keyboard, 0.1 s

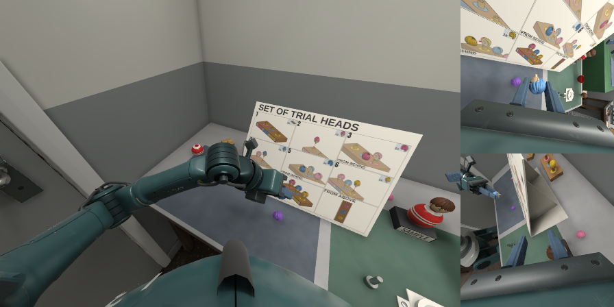R 521 275 219, -68 68 27, 59 30 75, 42. L 135 348 237, 72 68 14, 64 -56 -53, 31. Base. Camera 472, 0 66 75, 100 0 0

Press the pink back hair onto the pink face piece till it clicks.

R> d12 f4 w3 k6 e5 L> a7 f7 s7 i2 j1 x3
